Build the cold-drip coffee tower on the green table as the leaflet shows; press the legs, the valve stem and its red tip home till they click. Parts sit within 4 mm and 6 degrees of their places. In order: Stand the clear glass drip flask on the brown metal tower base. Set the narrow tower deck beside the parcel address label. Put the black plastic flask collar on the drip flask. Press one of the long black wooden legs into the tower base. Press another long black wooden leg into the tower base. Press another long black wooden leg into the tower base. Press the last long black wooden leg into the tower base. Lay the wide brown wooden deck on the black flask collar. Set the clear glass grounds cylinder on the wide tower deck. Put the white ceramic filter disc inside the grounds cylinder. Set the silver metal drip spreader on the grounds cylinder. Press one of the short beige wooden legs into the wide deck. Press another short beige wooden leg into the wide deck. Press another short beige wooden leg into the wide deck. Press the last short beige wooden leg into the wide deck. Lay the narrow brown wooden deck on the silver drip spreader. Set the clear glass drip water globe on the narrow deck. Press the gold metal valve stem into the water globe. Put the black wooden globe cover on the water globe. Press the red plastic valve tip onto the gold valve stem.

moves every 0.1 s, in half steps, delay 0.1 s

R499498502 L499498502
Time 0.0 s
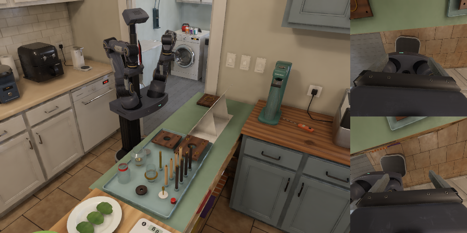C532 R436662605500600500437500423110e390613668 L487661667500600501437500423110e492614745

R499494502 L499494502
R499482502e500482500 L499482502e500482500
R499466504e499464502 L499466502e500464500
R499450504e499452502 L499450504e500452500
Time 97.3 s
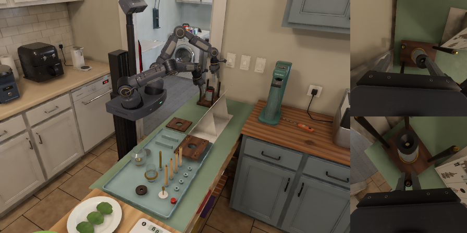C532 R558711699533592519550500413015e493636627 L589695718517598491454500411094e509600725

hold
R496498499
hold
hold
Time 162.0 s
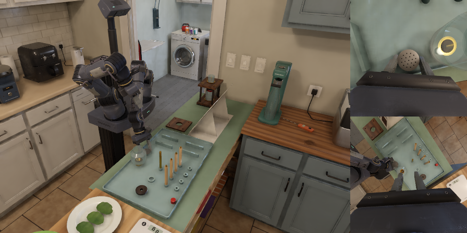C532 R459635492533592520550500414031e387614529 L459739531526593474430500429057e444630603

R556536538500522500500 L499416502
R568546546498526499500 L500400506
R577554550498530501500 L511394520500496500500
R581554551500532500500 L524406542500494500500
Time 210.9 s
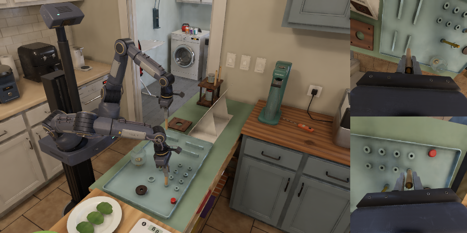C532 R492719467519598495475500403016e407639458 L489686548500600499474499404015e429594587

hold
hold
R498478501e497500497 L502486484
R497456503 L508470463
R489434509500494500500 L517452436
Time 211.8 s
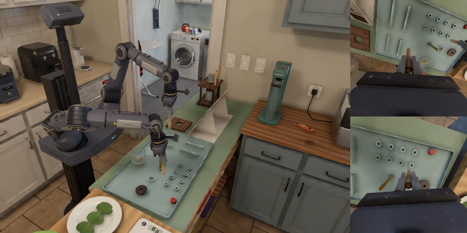C532 R487704473520598497487500401015e402631458 L495672530500600500475500403015e432597577

R443470565502462501500e465474490 L514462448
R443472565502462501500e467478491 L507478475500500500500
R446474562499464502500e472480495 L502492492
R455476552500470500500
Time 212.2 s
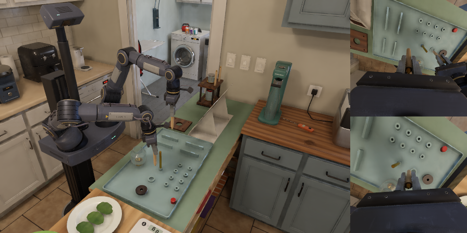C532 R476698485520598503513500401015e394624456 L498666521499600500475500403015e435602568

R465482536500480500500
R481492518500490500500
R492496508 L498498501
hold
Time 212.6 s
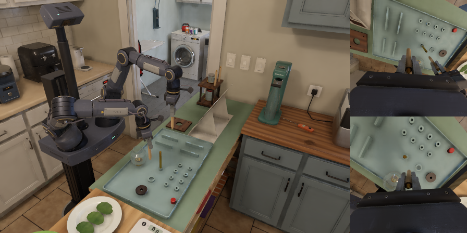C532 R470696491520598505526499403015e390621456 L498666521499600500475500403015e435602568

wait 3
B500501500
B500506500
B500513500
B500520500
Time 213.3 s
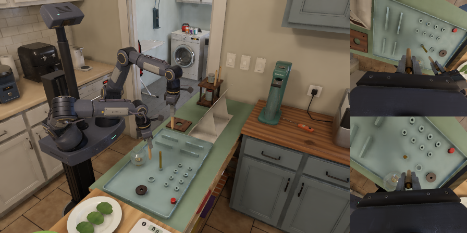C532 R470696492520598505526500403015e390621456 L498666521500600500475500403015e436601569

B500526500
B500533500
B500540501
B500546501
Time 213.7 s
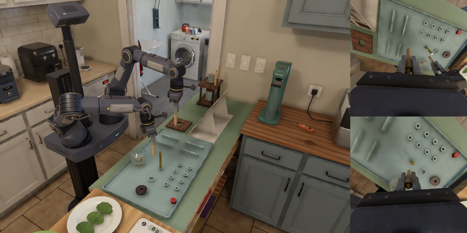C532 R474696499520598505526500403015e395621465 L502666528500600500475500403015e441601578

B500552500
B500556500
B500560501
B500565501
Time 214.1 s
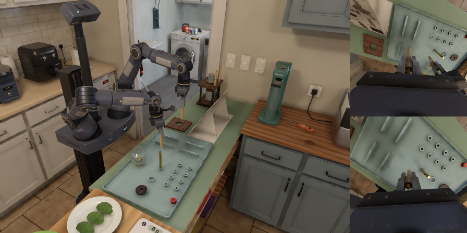C532 R486696519519598505526500403015e405621483 L514666548499600500475500403015e451601596

B500569500
B500573500
B500576501
B500575501
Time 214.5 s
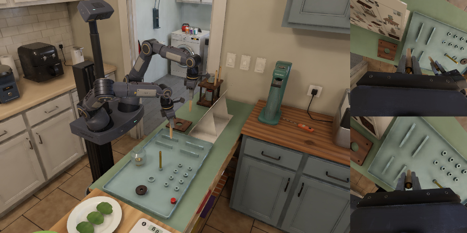C532 R498696539520598505526500403015e419621507 L525666569500600500475500403015e465601620

B500578501
B500578501
B500579501
B500578500
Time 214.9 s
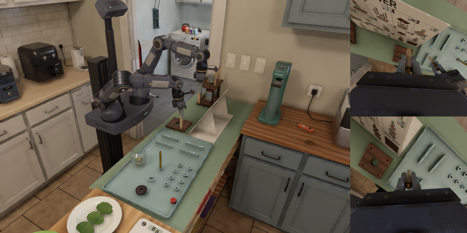C532 R515696570519598505526500403015e435621534 L543666600500600500475500403015e480601647

B500577500
B499573500
B499570501
B500567501
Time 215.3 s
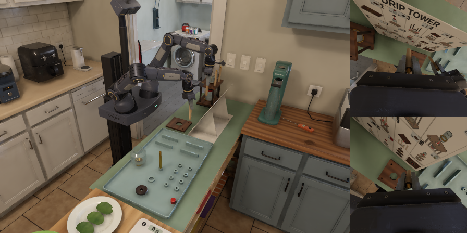C532 R531696598519598505526499403015e451621562 L559666627499600500475500403015e496601674

B501563501
B500560500
B500555500
B500548501
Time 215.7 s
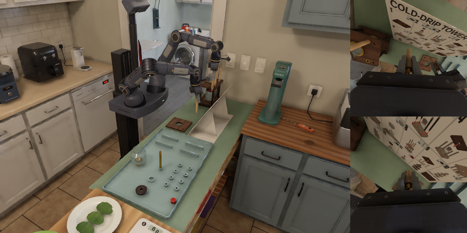C532 R544696621519598505526500404015e464621585 L572666650499600500475500403015e509602698

B500543501
B500538500
B500530500
B500524500
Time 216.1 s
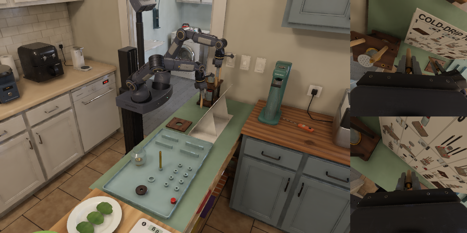C532 R553696637519598505526499404015e473621600 L581666667499600500476500403015e518601713

B500517500
B500510500
hold
hold
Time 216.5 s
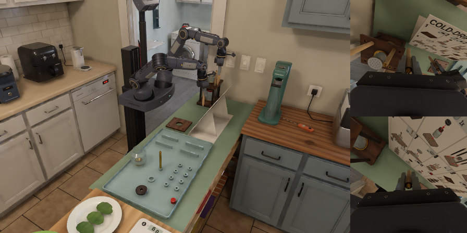C532 R557696644519598505526499404015e477621607 L585666673499600500476500403015e521601720

hold
hold
hold
R497490518 L487488517
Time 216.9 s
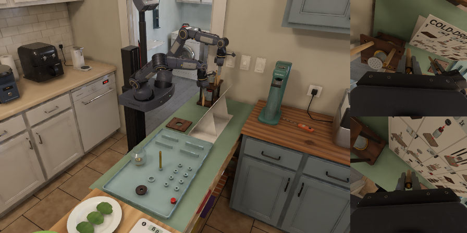C532 R557696644519598505526500404015e477621607 L584666673500600500476500403015e521601720

R494478538 L474474534
R491464564 L458458561
R490454582 L451452580
R491448593 L451454594
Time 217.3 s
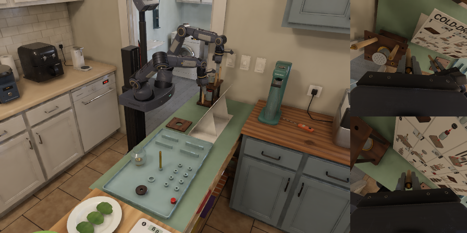C532 R556692650519598505526500404015e478619610 L580661679500600500476500403015e517597727

R491448593 L457462602
R493448593501498502500e525488544 L468470609502502501500
R492452589e526492542 L477480612
R491462570e520494534 L490494611
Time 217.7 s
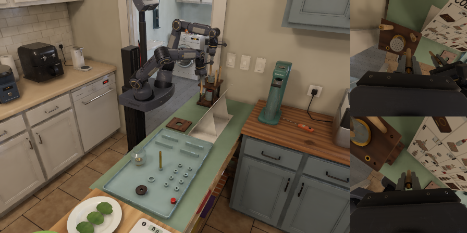C532 R555683667519598505527499404015e481614620 L572654697500600499476499403015e508591746

R492470552 L498510612
R495484526 L504542592
R497494510 L505570566
L503572534
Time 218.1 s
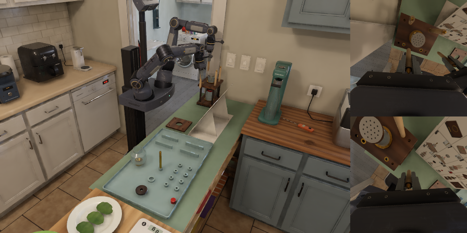C532 R553676680518598505527500404015e484613625 L571656721500600500475500403015e504591761

L499558512
L496532501
L496510499
hold
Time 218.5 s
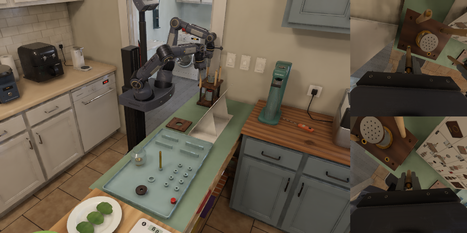C532 R553676680518598505527500404015e484613625 L572669726499600500475500403015e504592761

hold
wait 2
R497500497
hold
hold
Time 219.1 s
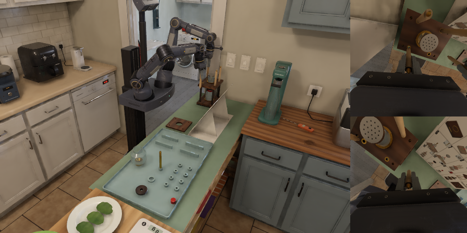C532 R553676680518598505527500404015e484613625 L572669726500600500475500403015e504592761

hold
L497510497
L497522497
L497528497
L496524499499500498500
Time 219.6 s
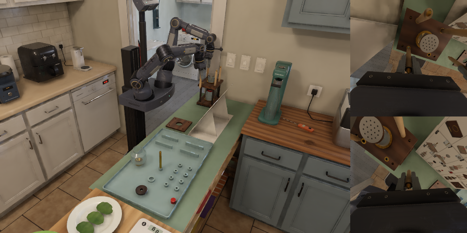C532 R553676680518598505527500404015e484613625 L572671725499600500475500403015e505592760

L496520501
L496514501
L498508499
hold
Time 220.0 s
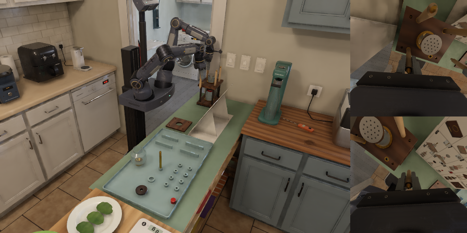C532 R553676680518598505527500404015e484613625 L572675725500600500475500403015e505592760

hold
L496508499
L496516499
L498518499
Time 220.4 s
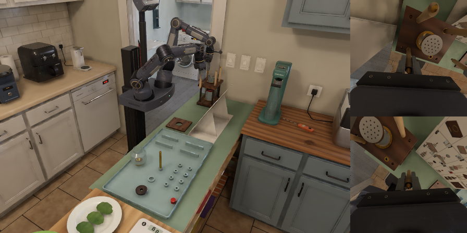C532 R553676680518598505527500404015e484613625 L572676725500600500475500403015e505592760

L499516498
L498518499
hold
L498510499
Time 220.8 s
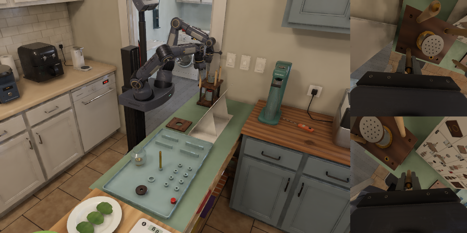C532 R553676680518598505527500404015e484613625 L572677725500600500475500403015e506591759

L496500499
hold
L496498499
hold
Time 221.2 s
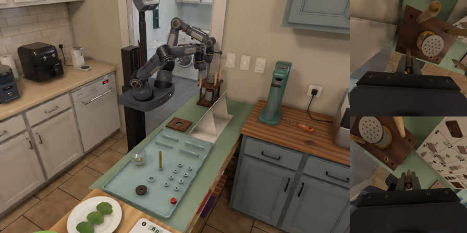C532 R554676680518598505527500404015e484613625 L572677725500600500475500403015e506592759

hold
L496498499500500500516
hold
hold
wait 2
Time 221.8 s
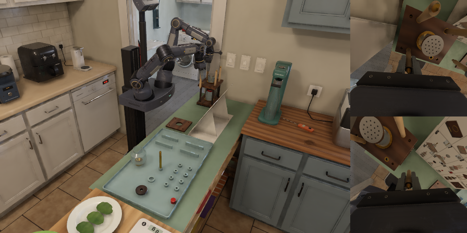C532 R553676680518598505527500404015e484613625 L572677725500600500475500403015e506592759

L498500499
L498496499
L498480499
L498460499
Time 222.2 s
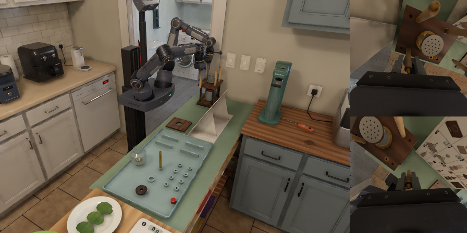C532 R553676680518598505527500404015e484613625 L572677725500600500475500403031e506592759

L498444501
R498496501 L498436501
R501486511 L498428499500502500500
R506472524 L503424497499504498538
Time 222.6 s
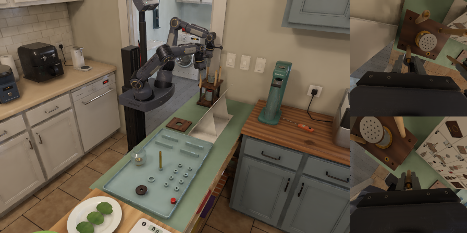C532 R553676680518598505527500404015e484613625 L572667725500600500475500403031e504592762

R512458547 L525424486498512493500
R517452567501502498500 L549426474495520486500
R523466581 L565434466495526482500
R523488581 L568440465493528481500
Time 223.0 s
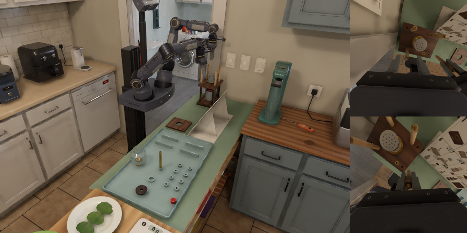C532 R557667691519598505527500404015e488612633 L579650722507600497465500406052e504591761

R519508567e540518552 L568442463491530481500e525502453
R512514547e528518535 L566442464490528483500
R504510522e514510516 L550452468492522485500
Re505502505 L534468476492516490500
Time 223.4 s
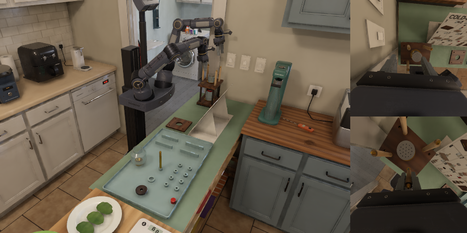C532 R561669704519598505526500404015e495615644 L593638714517598489447499415069e510592752

R496498501 L516482488496510493500
hold
hold
L496498499
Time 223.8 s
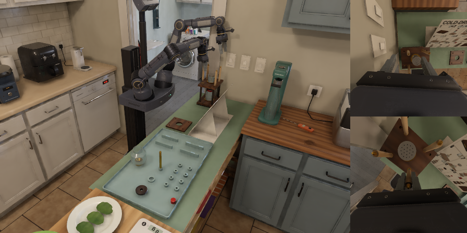C532 R561669704519598505526500404015e495615644 L596636712520597485442500419069e512593749

R498500499
R498510499
R496520499498500499500
R496524499
R496522499
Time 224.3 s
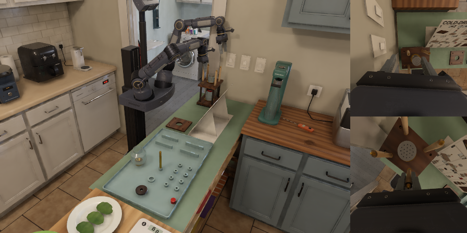C532 R561671704519598505526500404015e495616644 L597636712520597485442500419069e512593749

R499520498
R497516497
hold
R496502499
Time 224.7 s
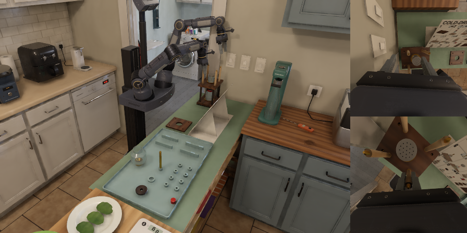C532 R561675704519598505526499404015e496616644 L597636712520597485442500419069e512593749

hold
hold
R496506499
R496514499
R498518499
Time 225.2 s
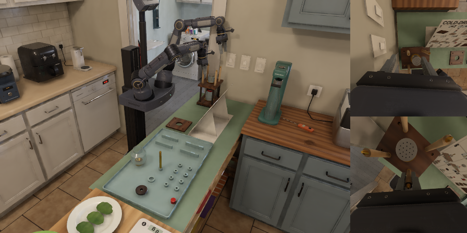C532 R561676704519598505526499404015e496617644 L596636712520597485442500418069e512593749

R498516499
hold
hold
R498506499
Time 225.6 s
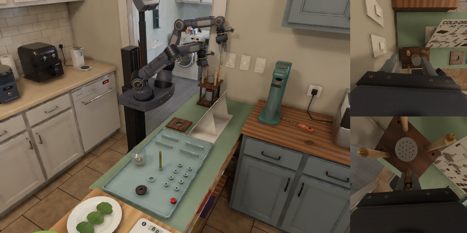C532 R561678704520598505526499404015e496617644 L596635712520597485442500419069e512593749

R496498499
R496496499
hold
hold
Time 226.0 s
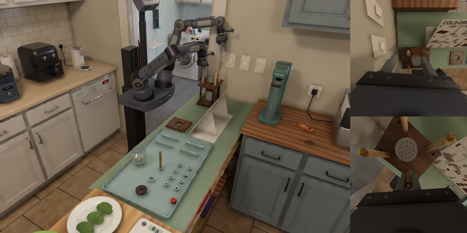C532 R561678704519598505526500404015e496617644 L597636712520597485442500418069e512593749

hold
R496496499501500498516
hold
hold
hold
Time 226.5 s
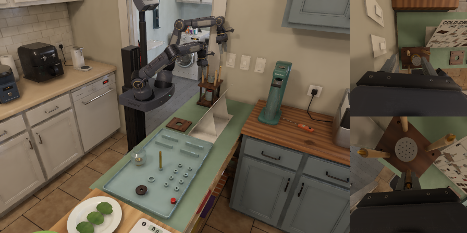C532 R561678704519598505526500404015e496617643 L597636712520597485442500419069e512593749

hold
hold
R498494499
R496476499e502500501
R496454499
